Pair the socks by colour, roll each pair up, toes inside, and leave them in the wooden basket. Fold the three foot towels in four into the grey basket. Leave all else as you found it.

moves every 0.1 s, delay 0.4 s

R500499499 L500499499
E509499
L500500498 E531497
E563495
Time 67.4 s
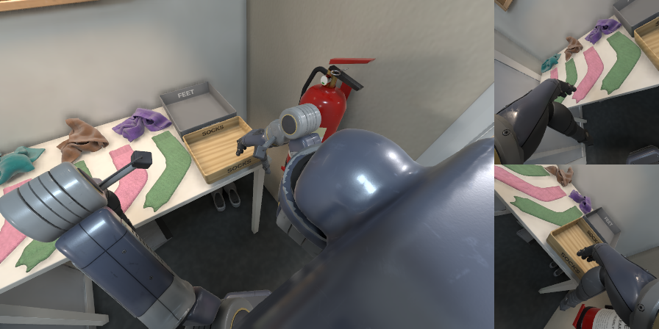C550 R504620350500600500425500566096t515488623i521606624m504606625r487607622l472604602e548628294 L428602297500600500575500434096t515512623i521394624m504394625r487393622l472396602e489605246 E451550

E595492
E622490
E638488
E642488
E633489
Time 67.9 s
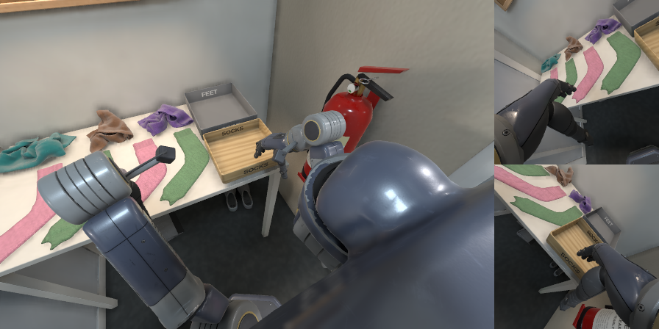C550 R523620348500600500436500577096t515488623i521606624m504606625r487607622l472604602e558629285 L440602308500600500564500423096t515512623i521394624m504394625r487393622l472396602e492605247 E461550

E612491
E581493
E546496
hold
hold
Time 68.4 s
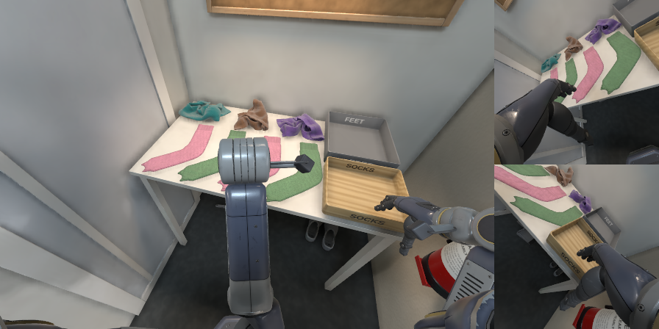C546 R592622307500600500497500600096t515488623i521606624m504606625r487607622l472604602e580630236 L501603327500600500503500400096t515512623i521394624m504394625r487393622l472396602e505606247 E499546

hold
hold
hold
hold
R499498499 L499498499
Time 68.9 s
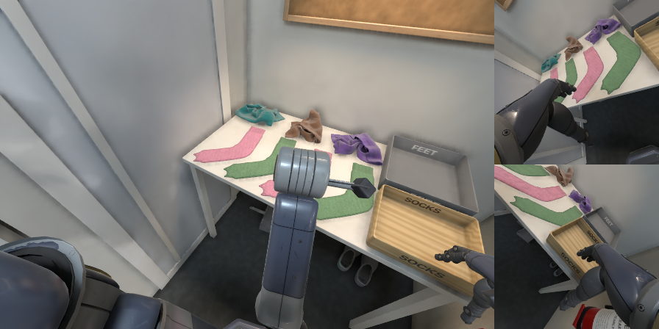C545 R610622278500600500525500597096t515488623i521606624m504606625r487607622l472604602e580630213 L529604322500600500475500403096t515512623i521394624m504394625r487393622l472396602e511607244 E515545

R499494499e499495500 L499494499e500494500
R498487499e498487500 L499487500e500487500
R498479499e500481500 L498480500e500480500
R499474499e505477500 L498474499e502477501
R499473500e507476500 L498473499e503476502
R499477499e502479500 L499478499e501479501
R499480499e500480500 L499480499e500480500
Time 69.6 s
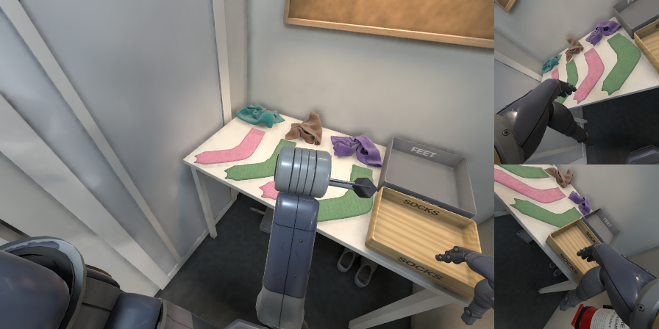C545 R610622278500600500525500597096t515488623i521606624m504606625r487607622l472604602e580631213 L529604322500600500475500403096t515512623i521394624m504394625r487393622l472396602e511607244 E515545

R499480499e500480499 L499480499e500480500
R498479499e500480500 L499479499e500480500
R498480499e499480500 L499480499e499480500
R499483500e495482500 L499483499e498482499
R499490500e492487501 L499490499e496488498
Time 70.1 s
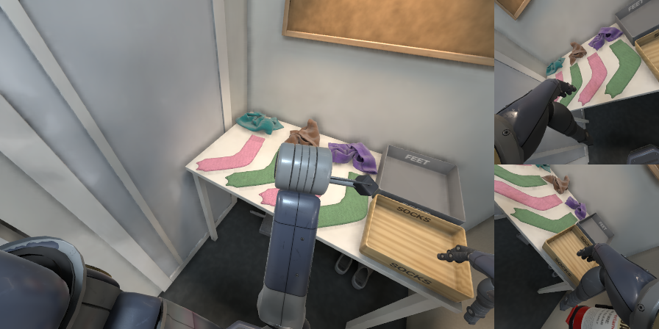C545 R610621278500600500525500597096t515488623i521606624m504606625r487607622l472604602e581631213 L528602322500600500475500403096t515512623i521394624m504394625r487393622l472396602e511607245 E515545

R499496499
hold
hold
hold
hold
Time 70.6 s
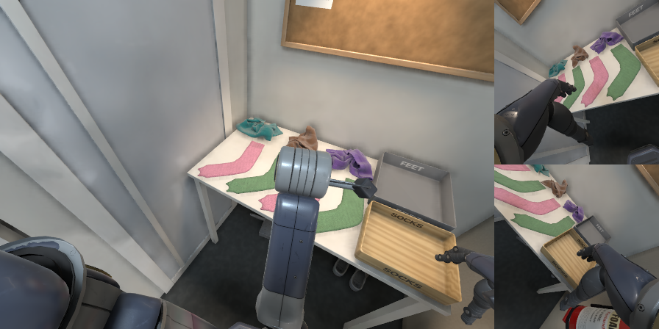C545 R610623278500600500525500597096t515488623i521606624m504606625r487607622l472604602e579631213 L529604322500600500475500403096t515512623i521394624m504394625r487393622l472396602e511607244 E515545

B502501499
B508505495
B517510489
L497500503 B528515482
L497501505 B537520477
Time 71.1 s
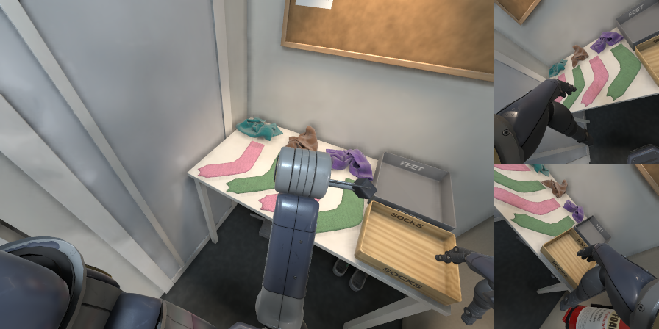C545 R610622278500600500525500597096t515488623i521606624m504606625r487607622l472604602e579630213 L529604322500600500475500403096t515512623i521394624m504394625r487393622l472396602e510607244 E515545

B544524473
B549527469
B554528466
B557530464
B558530464
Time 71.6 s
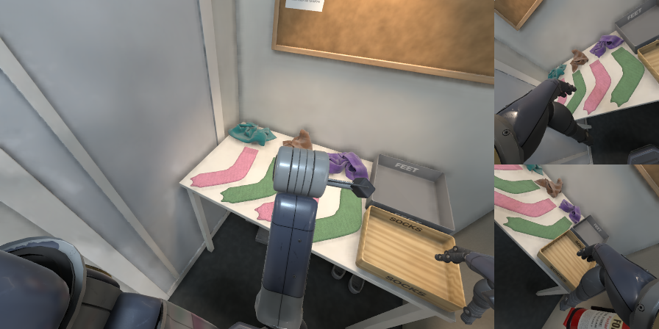C545 R610622278500600500525500597096t515488623i521606624m504606625r487607622l472604602e580630212 L528604323500600500475500403096t515512623i521394624m504394625r487393622l472396602e511607243 E515545

B556530464
B554528466
B549526469
B543523473
B536520477
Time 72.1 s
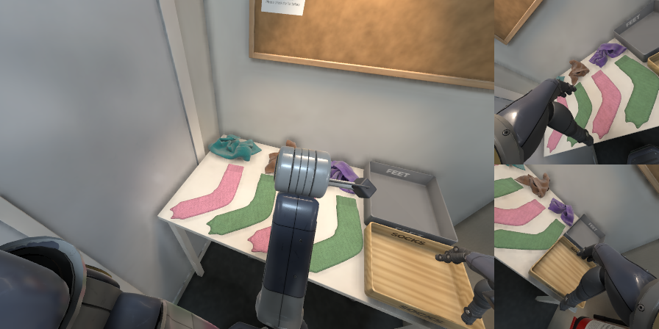C545 R610622278500600500525500597096t515488623i521606624m504606625r487607622l472604602e581630211 L529604322500600500475500403096t515512623i521394624m504394625r487393622l472396602e511607241 E515545

B528516482
B518511488
B509505494
hold
hold
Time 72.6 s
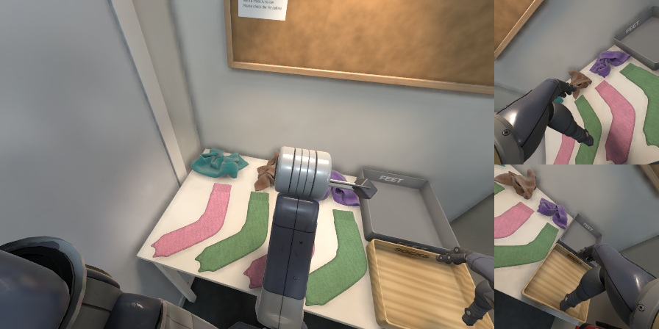C545 R610622277500600500525500597096t515488623i521606624m504606625r487607622l472604602e580630212 L529604322500600500475500403096t515512623i521394624m504394625r487393622l472396602e511607243 E515545

hold
hold
hold
hold
hold
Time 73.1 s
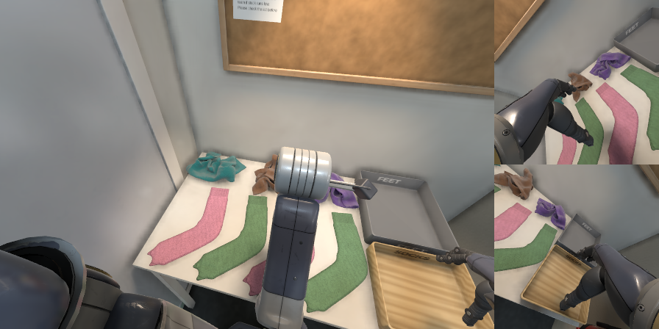C545 R610622278500600500525500597096t515488623i521606624m504606625r487607622l472604602e579630213 L529604322500600500475500403096t515512623i521394624m504394625r487393622l472396602e510607245 E515545

hold
hold
hold
E489510
E467529
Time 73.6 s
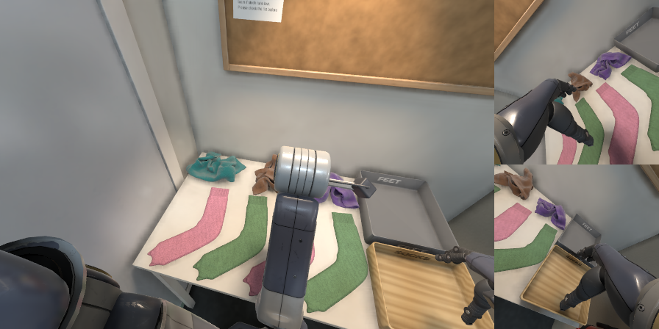C545 R610622278500600500525500597096t515488623i521606624m504606625r487607622l472604602e580630213 L529604322500600500475500403096t515512623i521394624m504394625r487393622l472396602e511607244 E515545

E445547
E441551
E457537
hold
hold
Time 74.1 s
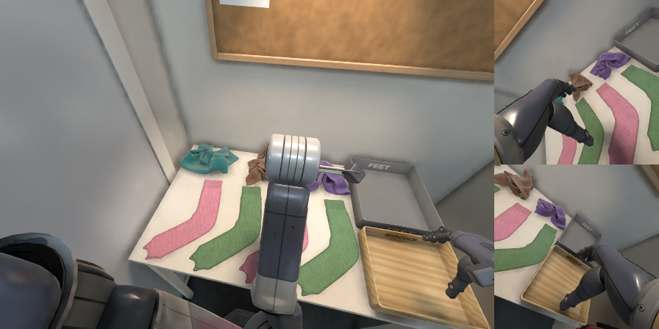C549 R606621287500600500518500598096t515488623i521606624m504606625r487607622l472604602e580629220 L521602325500600500482500402096t515512623i521394624m504394625r487393622l472396602e509605246 E511549

hold
hold
hold
hold
hold
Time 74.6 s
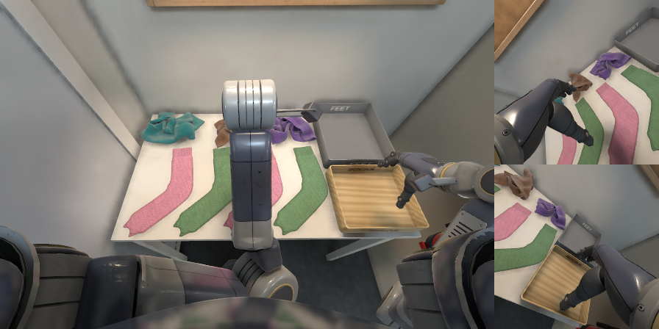C558 R593617308500600500499500600096t515488623i521606624m504606625r487607622l472604602e581626237 L503599330500600500500500400096t515512623i521394624m504394625r487393622l472396602e506602250 E500558

L500500500501501500500
L502500503503502501500e495506502
L506500506506504502500e489513505
L511501509508507502500e484518506
L517505509510511502500e478523506
L521510507510513503500e471527506
L525517501509516504500e465528505
L529526495507518503500e461528503
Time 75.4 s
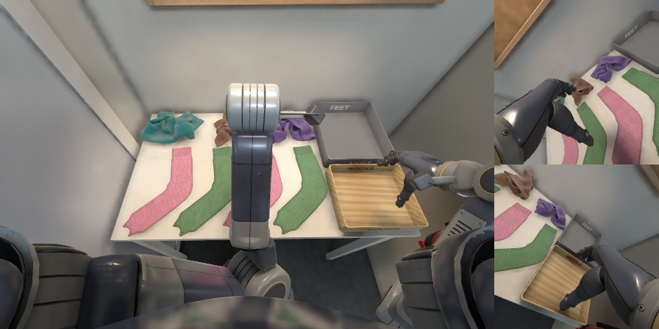C558 R593617308500600500499500600096t515488623i521606624m504606625r487607622l472604602e581626237 L505599332498600504497504400096t515512623i521394624m504394625r487393622l472396602e503605251 E500558

L530537487504519503500e457527500
L529546478500520503500e455524498
L525552469496520502500e455521495
L520556462493518500500e457517492
L515555458490516500500e461513490
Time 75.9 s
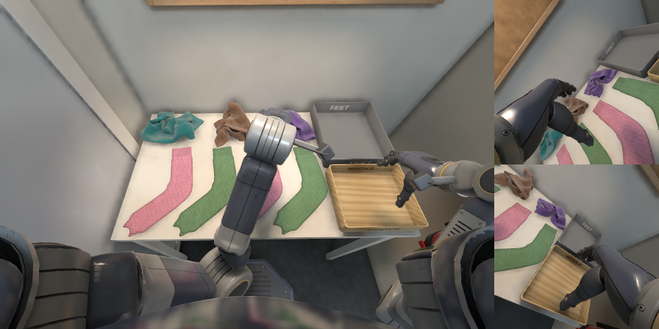C558 R593617308500600500499500600096t515488623i521606624m504606625r487607622l472604602e581626237 L519609334495597523467520408096t515512623i521394624m504394625r487393622l472396602e487619253 E500558

L509550457489514500500e466509490
L504542459490511500500e471506490
L501533466491507499500e478504491
L500521476493505499500e486502494
L499510487
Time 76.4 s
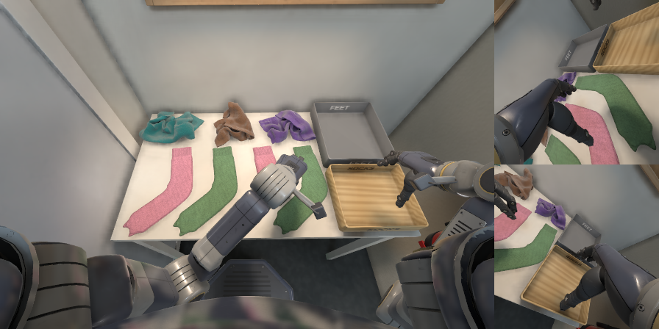C558 R593617308500600500499500600096t515488623i521606624m504606625r487607622l472604602e581626237 L531636317498599514439510422096t515512623i521394624m504394625r487393622l472396602e463629250 E500558

hold
L499500499
hold
hold
hold
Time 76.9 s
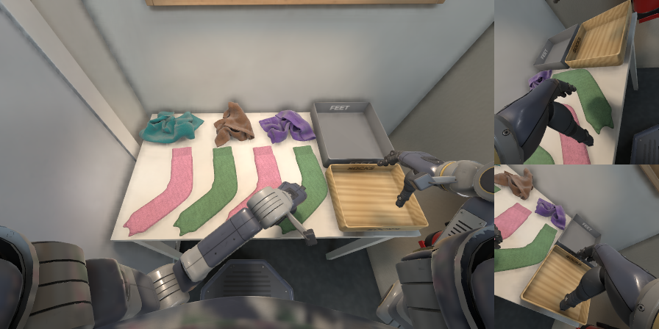C558 R594617308500600500499500600096t515488623i521606624m504606625r487607622l472604602e581625237 L532652301500600500429500430096t515512623i521394624m504394625r487393622l472396602e453631246 E500558

hold
L499499499
hold
L498499499
hold
L499499499
Rt500502501i500498501m500498500r500498500l500498501 Lt500498501i500502501m500502500r500503500l500502501
R494499505t500510501i500490501m500489500r500489500l500492504 L499500499t500490501i500510501m500511500r500511500l500508504
R488500512t500511501i500489501m500488500r500488500l500492504 L499502499t500489501i500511501m500512500r500512500l500508504
R482501519500499500500t500513500i500488500m500488500r500489500 L499503499t500487500i500512500m500512500r500512500
R477502524t500512500i500489500m500488500r500488500l501494503 L499504499499500500500t500488500i500511500m500512500r500512500l501506503
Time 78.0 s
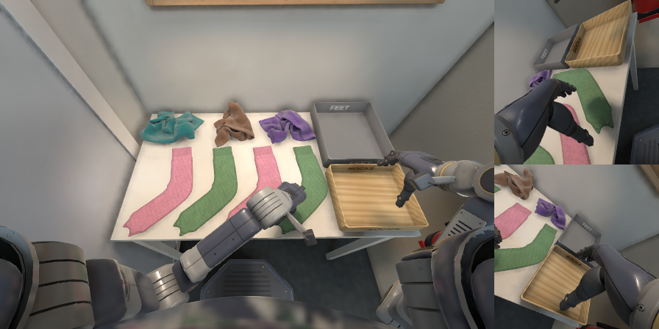C558 R593617308500600500499500600096t515488623i521606624m504606625r487607622l472604602e581626237 L532651301500600500429500430096t515512623i521394624m504394625r487393622l472396602e452631246 E500558

R474503528500499500500t500511500i500489500m500488500r500488500l501488503 L499505499t500489500i500511500m500512500r500511500l501512503
R473505530501498500500t500509500i500496500m500497500r500493500l500491502 L499505499t500491500i500504500m500503500r500506500l500509502
R474506531t500502500m500499500r500499500l500496501 L499505499t500498500m500501500r500501500l500504501
R475508530501499500500t500505500i500497500m500498500r500499500l500499500 L500505499t500495500i500503500m500502500r500501500l500501500
R476510529500499500500t501516498i500490499m500494499e506495517 L500505499t501484498i500510499m500506499
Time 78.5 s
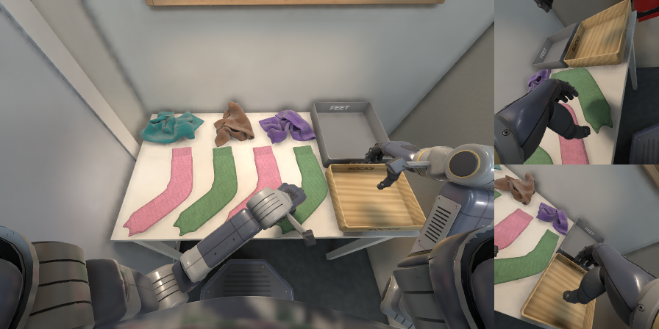C558 R585618318500600499498501600066t515506624i521587626m504588625r488588622l472593608e583625242 L532653301500600500429500430066t515494624i521413626m504412625r488412622l472407608e452631245 E500558

R478511528500498499500t500501500i500499500m500499500e506494517 L499505499t500499500i500501500m500501500
R480512527t500495500i500502500m500499500e503496516 L499506499t500505500i500498500m500500501r500501500
R481512526501499500500m500501500e501497515 L499506499m500499500
R483513525501499500500 L499505498
R485514525501498500500 L499505498
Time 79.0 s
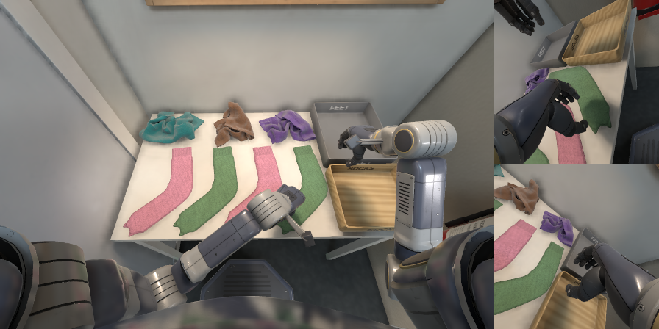C558 R572623335500600499495501600044t516520624i521578625m504581625r488583622l473585609e586623252 L532656301500600499429500430044t516480624i521422625m504419625r488417622l473415609e451632245 E500558

R487515524 L499506499
R488516523501499500500 L499505499
R489519524501498500500 L499505499
R491522524 L499505499
R492527523501499500500 L500505499
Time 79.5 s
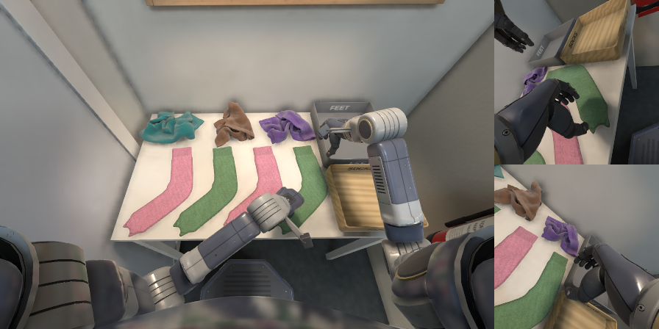C558 R563631350500600499492501600055t515512624i521582625m504582625r488583622l473585609e587620261 L532660301500600499429500430055t515488624i521418625m504418625r488417622l473415609e450632244 E500558

R492531522501499500500 L500505499
R494533517500498500500e497499507 L499506499
R496533512e497501503 L499505499
R498533507e495503499 L499505499
R499531503 L499505499
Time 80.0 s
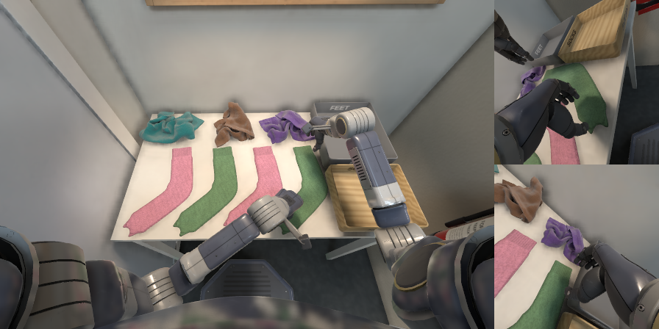C558 R558642362500600500490500600055t515512624i521582625m504582625r488583622l473585609e585619268 L532663301500600499429500430055t515488624i521418625m504418625r488417622l473415609e449632243 E500558

R499526501501500500500 L499504499
R499520500 L499502499
R499511500 L499501499
hold
R500499499
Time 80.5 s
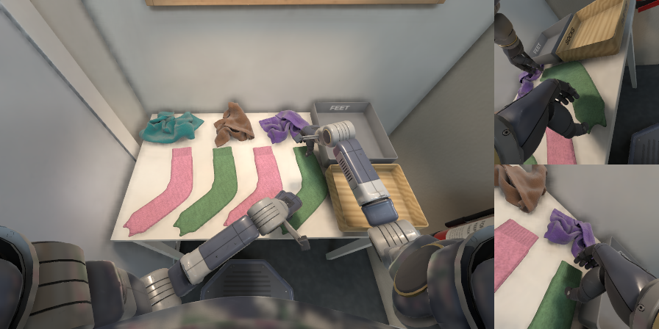C558 R556662369500600499488501599055t515512624i521582625m504582625r488583622l473585609e583619269 L532666301500600499429500430055t515488624i521418625m504418625r488417622l473415609e448632243 E500558

hold
hold
hold
hold
R498498499
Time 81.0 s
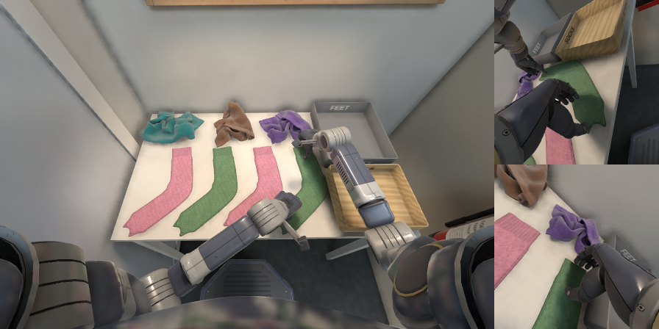C558 R557667369500600500488500599055t515512624i521582625m504582625r488583622l473585609e582620268 L532667301500600499429500430055t515488624i521418625m504418625r488417622l473415609e448632243 E500558

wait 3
R500501499 L500501500
R501503499 L500504500
R501506499 L501506500
R501507500 L501508500
R501508500 L501508501
R502508500 L501508501
